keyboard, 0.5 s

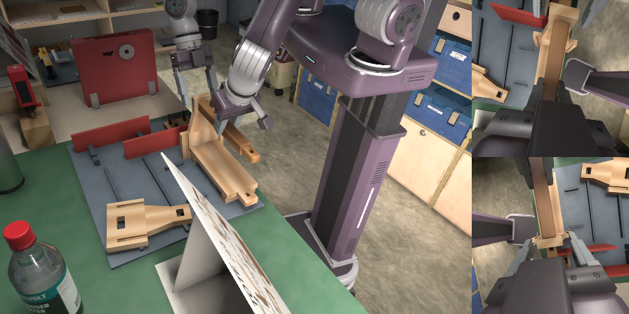R -74 469 817, 22 91 -36, -85 0 -52, 72. L -6 481 705, -21 91 36, 86 0 51, 27. Camera 656, 3 63 77, 100 -4 0

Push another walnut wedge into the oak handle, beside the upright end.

R> a30 r10 w37 e1 j1 x40 L> s1 x27
